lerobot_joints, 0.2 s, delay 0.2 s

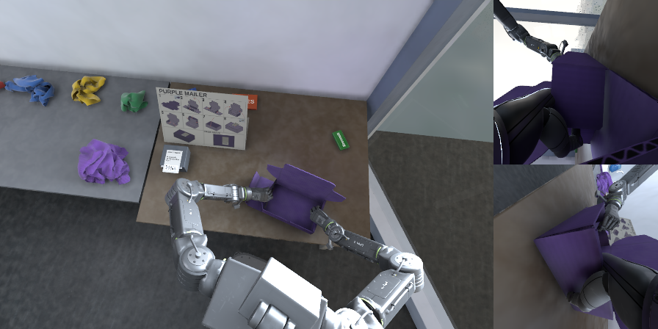R joints 66 38 -128 90 -42 -18 73, 469 -128 20, 54 -6 -84, 10 99 -1, 6, tips 10 29 103, 17 47 104, 3 48 104, -11 49 101, -24 48 92. L joints 54 40 -116 76 55 33 -40, 481 117 35, 68 -32 -65, 13 94 -33, 0, tips 10 -29 91, 16 -41 91, 6 -38 52, -9 -36 47, -18 -35 42. Torso joints 842. Base. Camera 106 72 1374, 32 14 -94, 37 -93 -1
{"right_j1.pos": 66.4, "right_j2.pos": 38.1, "right_j3.pos": -127.7, "right_j4.pos": 90.2, "right_j5.pos": -41.9, "right_j6.pos": -18.0, "right_j7.pos": 73.1, "right_grip.pos": 7, "right_thumb_x.pos": 10.3, "right_thumb_y.pos": 29.0, "right_thumb_z.pos": 103.1, "right_index_x.pos": 17.3, "right_index_y.pos": 46.8, "right_index_z.pos": 104.3, "right_middle_x.pos": 3.5, "right_middle_y.pos": 48.3, "right_middle_z.pos": 104.1, "right_ring_x.pos": -10.5, "right_ring_y.pos": 48.5, "right_ring_z.pos": 101.5, "right_little_x.pos": -23.5, "right_little_y.pos": 48.0, "right_little_z.pos": 91.8, "left_j1.pos": 53.9, "left_j2.pos": 40.3, "left_j3.pos": -116.0, "left_j4.pos": 75.9, "left_j5.pos": 55.4, "left_j6.pos": 32.8, "left_j7.pos": -40.3, "left_grip.pos": 0, "left_thumb_x.pos": 10.1, "left_thumb_y.pos": -29.5, "left_thumb_z.pos": 91.0, "left_index_x.pos": 16.3, "left_index_y.pos": -40.8, "left_index_z.pos": 90.8, "left_middle_x.pos": 5.6, "left_middle_y.pos": -37.8, "left_middle_z.pos": 52.4, "left_ring_x.pos": -8.7, "left_ring_y.pos": -36.2, "left_ring_z.pos": 47.3, "left_little_x.pos": -18.4, "left_little_y.pos": -35.4, "left_little_z.pos": 42.4, "t1.pos": 842.1, "forward.pos": 0.0, "left.pos": 0.0, "turn_left.pos": 0.0}

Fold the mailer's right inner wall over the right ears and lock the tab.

{"right_j1.pos": 60.6, "right_j2.pos": 39.4, "right_j3.pos": -121.4, "right_j4.pos": 87.3, "right_j5.pos": -50.7, "right_j6.pos": -16.1, "right_j7.pos": 75.7, "right_grip.pos": 10, "right_thumb_x.pos": 10.1, "right_thumb_y.pos": 27.6, "right_thumb_z.pos": 103.2, "right_index_x.pos": 17.3, "right_index_y.pos": 48.3, "right_index_z.pos": 104.3, "right_middle_x.pos": 3.5, "right_middle_y.pos": 49.8, "right_middle_z.pos": 104.1, "right_ring_x.pos": -10.5, "right_ring_y.pos": 50.0, "right_ring_z.pos": 101.5, "right_little_x.pos": -23.5, "right_little_y.pos": 49.5, "right_little_z.pos": 91.8, "left_j1.pos": 54.0, "left_j2.pos": 39.9, "left_j3.pos": -116.1, "left_j4.pos": 75.5, "left_j5.pos": 55.3, "left_j6.pos": 32.9, "left_j7.pos": -39.8, "left_grip.pos": 0, "left_thumb_x.pos": 10.1, "left_thumb_y.pos": -27.9, "left_thumb_z.pos": 91.0, "left_index_x.pos": 16.2, "left_index_y.pos": -42.2, "left_index_z.pos": 91.1, "left_middle_x.pos": 5.6, "left_middle_y.pos": -38.2, "left_middle_z.pos": 53.1, "left_ring_x.pos": -9.0, "left_ring_y.pos": -35.5, "left_ring_z.pos": 47.1, "left_little_x.pos": -18.0, "left_little_y.pos": -35.4, "left_little_z.pos": 42.4, "t1.pos": 840.7, "forward.pos": 0.0, "left.pos": 0.0, "turn_left.pos": 0.0}
